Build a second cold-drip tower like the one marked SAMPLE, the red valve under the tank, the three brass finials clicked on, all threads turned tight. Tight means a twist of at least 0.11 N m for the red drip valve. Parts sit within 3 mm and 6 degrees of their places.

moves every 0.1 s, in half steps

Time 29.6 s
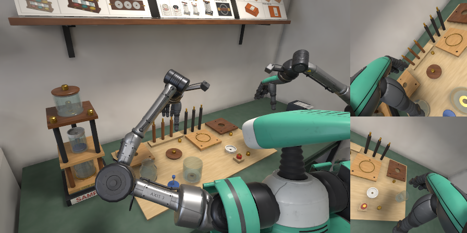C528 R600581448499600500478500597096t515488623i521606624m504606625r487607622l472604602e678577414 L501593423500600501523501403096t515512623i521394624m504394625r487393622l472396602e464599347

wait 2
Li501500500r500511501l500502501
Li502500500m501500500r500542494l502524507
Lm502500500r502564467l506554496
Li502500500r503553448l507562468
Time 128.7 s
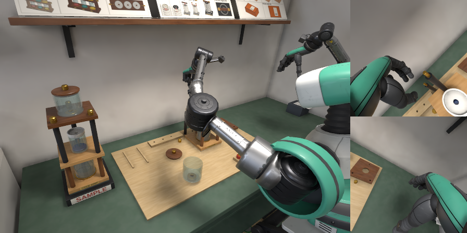C528 R644560494500600500463500593096t515488623i521606624m504606625r487607622l472604602e711572458 L525586495498600507528507404030t515475624i524431625m507431625r490460566l479461560e522567389

L466586514502542501500
L476584532502542501500e496546511
L484582547500540500500
L489578549501536498500
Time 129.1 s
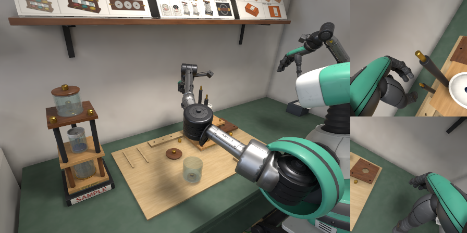C528 R644560494500600500463500593096t515488623i521606624m504606625r487607622l472604602e711572458 L520602501500600507500507400030t515475624i524431625m507431625r490460566l479461560e521577391

L497574539501526498500
L498554525502516501500
L499526510
L499504502
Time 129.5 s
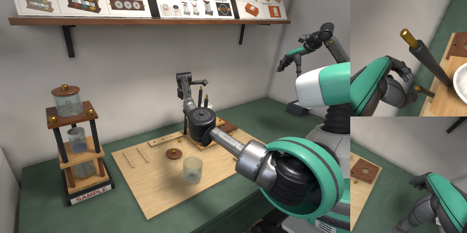C528 R644560494500600500463500593096t515488623i521606624m504606625r487607622l472604602e711572458 L519612506501600508490508401030t515475624i524431625m507431625r490460566l479461560e526583397

hold
L501500498
L500502500
L501518498
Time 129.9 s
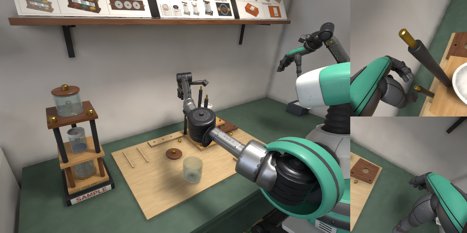C528 R644560494500600500463500593096t515488623i521606624m504606625r487607622l472604602e711572458 L519612506501600508490508401030t515475624i524431625m507431625r490460566l479461560e525583397

L503534499
L501548498
L501550498
L499552497
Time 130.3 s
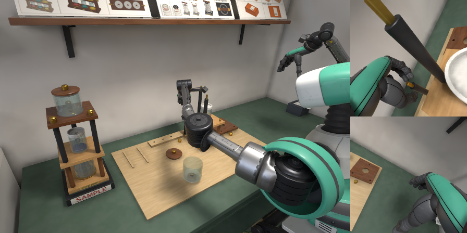C528 R644560494500600500463500593096t515488623i521606624m504606625r487607622l472604602e711572458 L520621505501600508490508401030t515475624i524431625m507431625r490460566l479461560e524587396

L500544500
L500526500
hold
hold
Lt500497500i500503500m500503500
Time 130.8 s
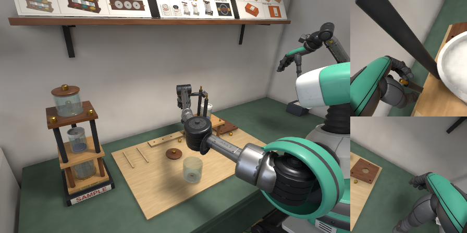C528 R644560494500600500463500593096t515488623i521606624m504606625r487607622l472604602e711572458 L520626506501600508491508401030t515475624i524431625m507431625r490460566l479461560e523591395

Lt500495500i500505500m500505500
Lt500495500i500505500m500505500
Lt500495500i500506500m500505500
Lt500496500i500506500m500505500
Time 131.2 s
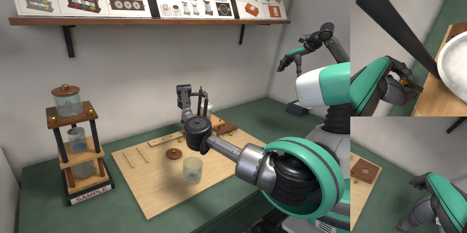C528 R644560494500600500463500593096t515488623i521606624m504606625r487607622l472604602e711572458 L520626506501600508491508401018t515470624i524437626m507437625r490460566l479461560e523590395

Lt500496500i500506500m500505500
Lt500496500i500506500m500505500
Lt499500500i500506500m500501500
Lt500498499i499502499m500501499
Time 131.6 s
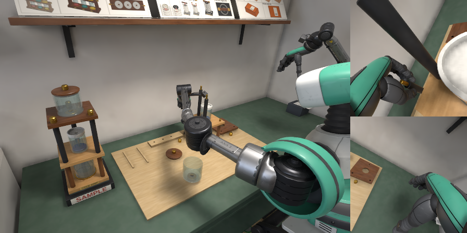C528 R644560494500600500463500593096t515488623i521606624m504606625r487607622l472604602e711572458 L520626506501600508491508401013t515469625i525443626m507440626r490460566l479461560e523590395

Lt501493498i499502499m499503499r500500499l500500499
Lt502488497i499502498m499505498r500500497l500500497
Lt501491498m500504499l501500497
L501496498i499504499m500504498r500500497
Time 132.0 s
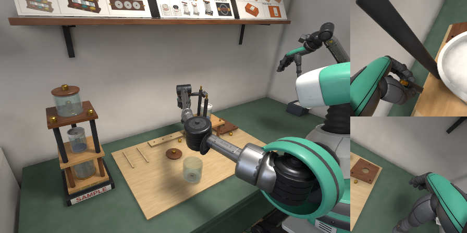C528 R644560494500600500463500593096t515488623i521606624m504606625r487607622l472604602e711572458 L520626506501600508491508401011t515467624i524442625m506441626r490460564l479461557e523590395

L501478498r500500497l501499497
L500454500
L500424500e510458508
L501402496r500500497l500500498e514446509
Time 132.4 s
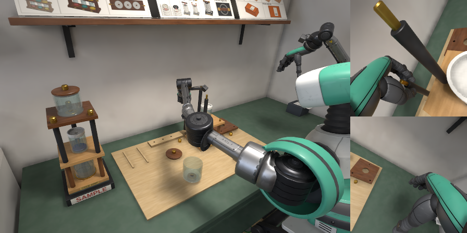C528 R644560494500600500463500593096t515488623i521606624m504606625r487607622l472604602e711572458 L519616505501600508491508401011t515467625i524442626m506441625r490460561l479460555e524587396

L504386493t500491497m500505498e516440508
L506382489l500500498
L507380481r500499498l500499498
L510380472
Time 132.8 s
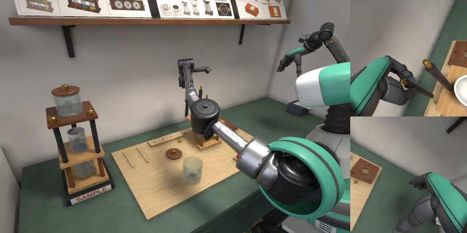C528 R644560494500600500463500593096t515488623i521606624m504606625r487607622l472604602e711572458 L521593503501600508490508401011t515467624i524442626m506441625r490459558l479460552e527575397

L516390453i499505498r500499498
L523398438r499499499l500499499
L532408431t501490497r499499499e468462453
L545414431e475462455
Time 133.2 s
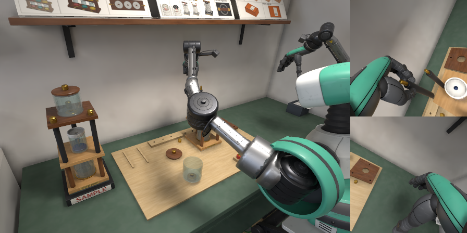C528 R644560494500600500462500593096t515488623i521606624m504606625r487607622l472604602e711572458 L526573491501600509491509401010t515467624i524443625m506441625r490458557l478458551e523567390

L564426437r500499499e483466463
L584440446e492474474
L603464466e504476489
L612486482
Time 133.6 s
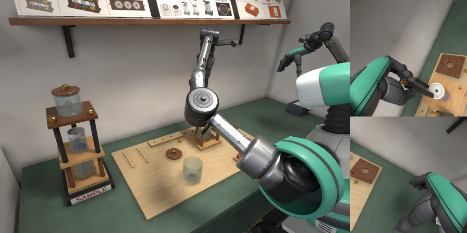C528 R644560494500600500463500593096t515488623i521606624m504606625r487607622l472604602e711572458 L540562482501600509491509401010t515467624i524443625m506441625r490458556l478458551e521561384

L610512494
L598530498
L576562501
L551588501
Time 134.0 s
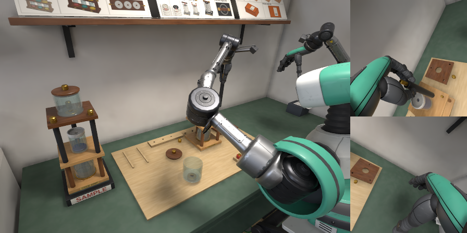C528 R644560494500600500463500593096t515488623i521606624m504606625r487607622l472604602e711572458 L561571482501600508490508401010t515467624i524443625m506441625r490458556l478458551e523561387

L525594500e477536494
L511578499
L503544499
L503518499
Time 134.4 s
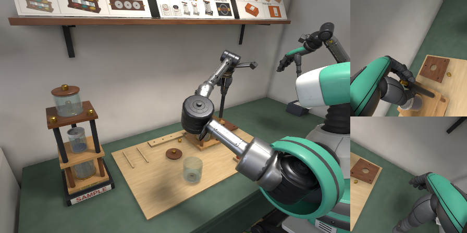C528 R644560494500600500463500593096t515488623i521606624m504606625r487607622l472604602e711572458 L563584482501600508490508401010t515467624i524443625m506441625r490458556l478458551e519568386

hold
hold
hold
L500502500
L501506503
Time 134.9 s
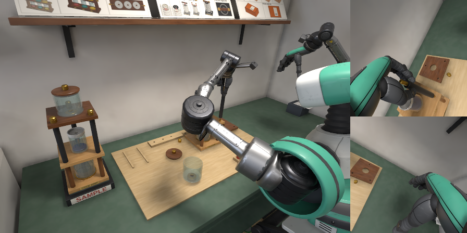C528 R644560494500600500463500593096t515488623i521606624m504606625r487607622l472604602e711572458 L564584482501600508490508401010t515467624i524443625m506441625r490458556l478458551e519568386

L501510503497500501500
L501510503
L502512501
L503514499
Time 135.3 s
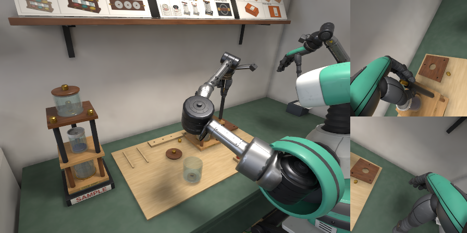C528 R644560494500600500463500593096t515488623i521606624m504606625r487607622l472604602e711572458 L564587482501600507490507401010t515467624i524443625m506441625r490458556l478458551e519569386

L501510498
hold
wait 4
Rr500499500
Ri501500500m501500500r500480501l501492504
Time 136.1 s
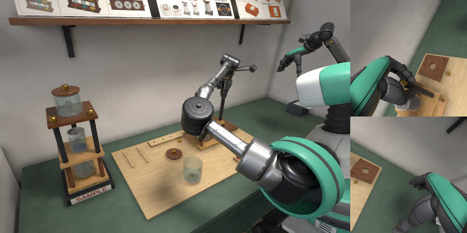C528 R644560494500600500463500593096t515488623i521606624m504606625r487606622l472604602e711572458 L564588482501600507490507401010t515467624i524443625m506441625r490458556l478458551e519569386

Ri502500500m502500500r501448487l503463506
Rr502437457l507439486
Ri502500500r502456447l507445457
Rr502484459l505472452
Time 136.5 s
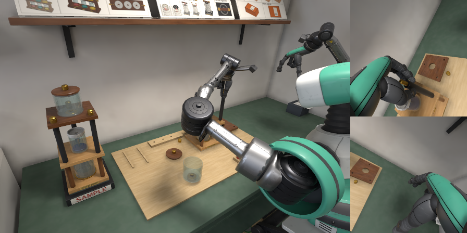C528 R644560494500600500463500593096t515488623i523605624m506606625r489541585l478543590e711572458 L564588482501600507490507401010t515467624i524443625m506441625r490458556l478458551e519569386

Rr501498486l501496471
Rr500500498l499501491
R497502501t500502501i500494501m500497500r500500497l500500497 L500500500
R485522514500498500500t500508501i500489501m500492500 L500508500
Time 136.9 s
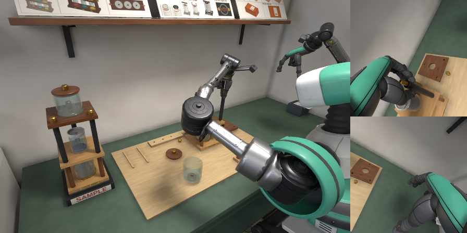C528 R643560495499600500462500593096t515489623i524602625m506605625r490540568l479539560e711572458 L564588482501600507490507401010t515467624i524443625m506441625r490458556l478458551e519569386

R469548528500494500500t500511501i500486501m500488500 L500514500t501492498i499503499m500504498
R454574541500492500500t500512501i500490500m500488500 L500514500t500497500i500501500m500501500
R443584548500490500500t500505500i500496500m500495500 Lt500501500i500499500m500499500
R436588550500490500500t500505500i500498500m500495500 Lt500501500i500499500
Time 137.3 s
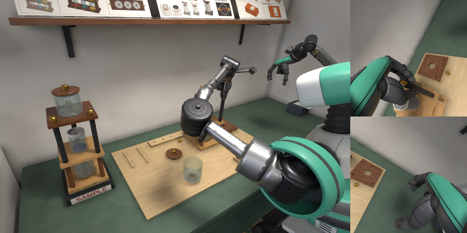C528 R634574503500600500457500590076t515501624i524590626m506593625r490540566l479539559e710575459 L564590482501600507490507401013t515468625i524442626m506440626r490458556l478458551e518570386

R432588549500490500500t500504500m500498500 Lt500502500i500498500m500498500
R429588545502492501500t500512501i500494500m500494500r500501498l500501499 Lt500502500i500497500m500497500
R427586545502494501500t500502500i500500499m500499500r500501500l500500501 Lt500506500i500493500m500493500r500501501l500501501
R424584542501494503500t500509500i500496500m500495500r500501499l500500499 Li500492500r500503503
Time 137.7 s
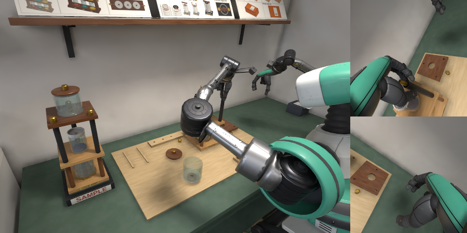C528 R620592512501600500452500588065t515508625i524587625m506589625r490540565l478539559e705579464 L564590482501600507490507401021t515472625i524437626m506435626r490458557l478459551e518570386

R422582541501494503500t500496499i500503500m501501500r500500501l500500501 Lt500503500r500502506l500502505
R421582538e453512526
R419582538502496501500e444512527 L500494500
R419582540502496501500m500501500e440514526 L500474500r500500502l501501503
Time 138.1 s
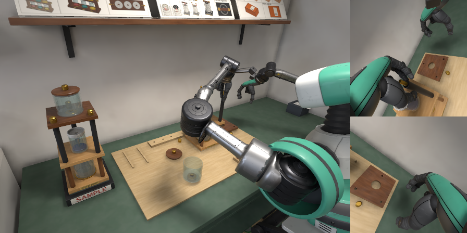C528 R604608520500600500449500586069t515505624i524589625m507589625r490540566l478539560e695582469 L564590483501600507490507401027t515474625i524432626m506432626r490460562l478461556e518571386

R421582540502496501500 L501450498r500500502l501501503
R422582541502496501500 L501436498r500500502e513470505
R424582542 L498434495r500500502e515468501
R426584544502498501500 L483446475500492500500r500500502l500499501e498474482
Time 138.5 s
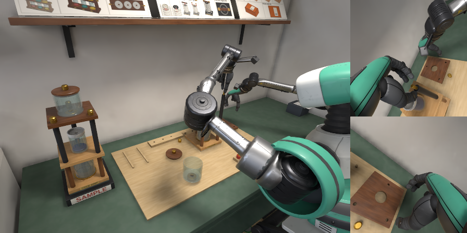C528 R588625528501600500447501585070t515505624i524589625m507589625r490540566l478539560e681585474 L563577482501600507490507401027t515474625i524432626m506432626r490460565l479462558e521565387

R428586543 L466468450500486500500e476484460
R431590542502498501500 L448486425498478499500
R438588538 L440494411498474499500
R457586527 L436506402498472499500
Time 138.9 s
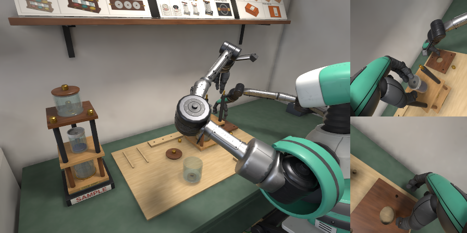C528 R575643536501600499446501584070t515505624i524589625m507589625r490540566l478539560e665592475 L553575467500600507506507400027t515474625i524432626m506432626r490460566l479461559e514564376

R475572517 L438512404496470501500
R491544507 L438518404496468501500e462512413
L439526407496468501500e469514413
L439536407496466499500e472518408
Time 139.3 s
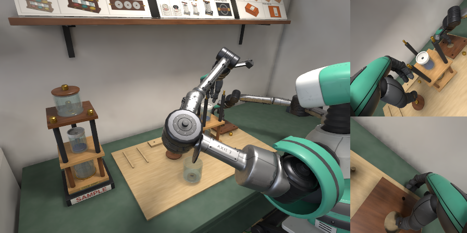C528 R573651538500600500447500585070t515505624i524589625m507589625r490540566l478539560e660596474 L541579448499600505527506404027t515474625i524432626m506432626r490460566l479461559e506567359

L440542410494464498500
L440542410494464498500
L440540411494464498500
L436536410496462499500
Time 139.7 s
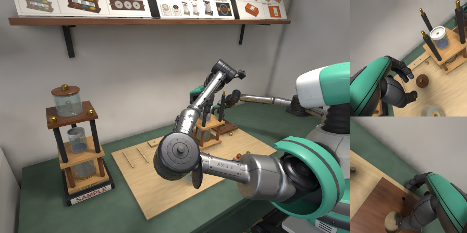C528 R573651538500600500447500585070t515505624i524589625m507589625r490540566l478539560e660596474 L529587430500600503550503414027t515474625i524432626m506432626r490460566l479461559e503572341

L437534413496462499500
R500498500 L446530424496468499500
L457522441496476499500
L476512466496486499500
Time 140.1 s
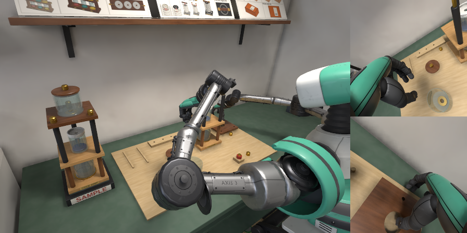C528 R573650538500600500447500585070t515505624i524589625m507589625r490540566l478539560e660596474 L519593416500600502567501426027t515474625i524432626m506432626r490460566l479461559e504578326

L492504487498494499500
hold
L500500500
hold
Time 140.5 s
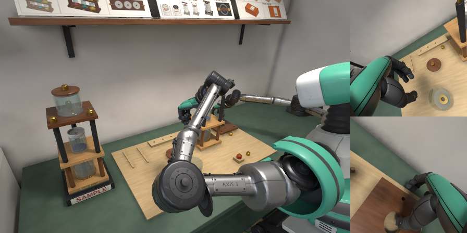C528 R573651538500600500447500585070t515505624i524589625m507589625r490540566l478539560e660596474 L519593415500600501568501426027t515474625i524432626m506432626r490460566l479461559e504579324

R498506499
R496516501501500503500
R496528501
R497530501
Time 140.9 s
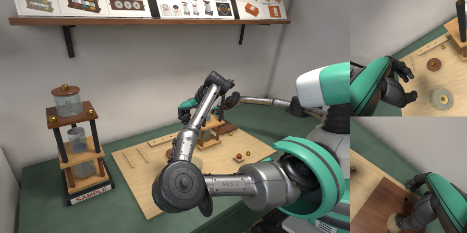C528 R572654538499600501447499585070t515505624i524589625m507589625r490540566l478539560e659597474 L519593415500600501568501426027t515474625i524432626m506432626r490460566l479461559e504579324

R500526500
hold
hold
hold
Rt500507500i500495500m500494500
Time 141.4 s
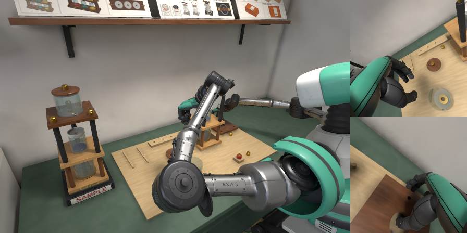C528 R572657538499600501447499585070t515505624i524589625m507589625r490540566l478539560e659599474 L519593415500600501568501426027t515474625i524432626m506432626r490460566l479461559e504579324

Rt500513500i500489500m500489500
Rt500513500i500488500m500488500
Rt500511500i500488500m500488500
Rt500501500i500499500m500499500
Rt501513498i499495499m500495498r500500498l501500498
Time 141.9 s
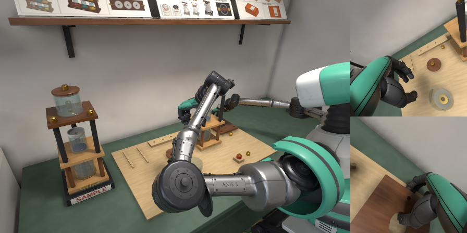C528 R572657538499600501447499585051t515513624i524579626m507579626r490540566l478539560e659599474 L519593415500600501568501426027t515474625i524432626m506432626r490460566l479461559e504579324

Rt502526495i499490498m499491497r500500497
Rt502532493i499486498m499486496l501500497
R500484500t502530493i499486498r500500497
R500458500t502532492i498483497m500483496r500500497l501500497
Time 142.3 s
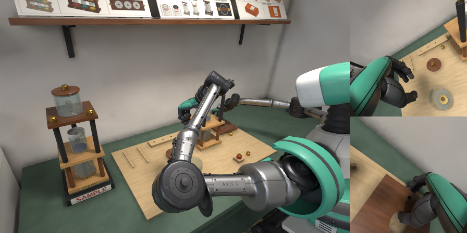C528 R572655538499600501447499585048t515516624i524579625m506579625r490540563l479539557e659599474 L519593415501600501568501426027t515474625i524432626m506432626r490460566l479461559e504579324

R498426499
R499400497r500500497l500500498
R499388497i499483497l500500498
R499384497
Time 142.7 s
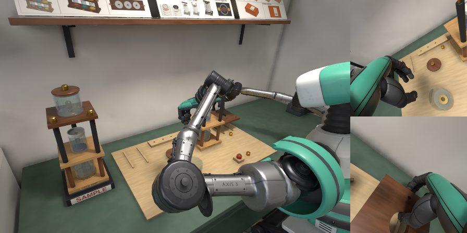C528 R572636538499600501447499585048t515516625i523578625m507578625r490540559l479539554e660592475 L519593415500600501568501426027t515474625i524432626m506432626r490460566l479461559e504579324

R499386497r500501497l500501498
R498386495498500499500
R498384495
R496384492
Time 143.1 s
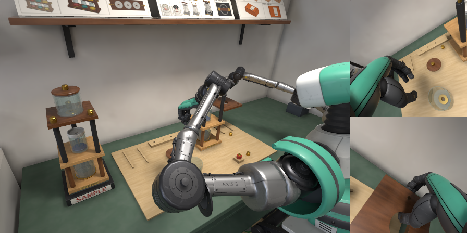C528 R572614537499600500446499584048t515515625i524578625m507578625r491541557l479540552e659583474 L519593415500600501568501426027t515474625i524432626m506432626r490460566l479461559e504579324

R495384490t503533491r499501499l500501499
R494386485
R491390478
R486396468r500502499
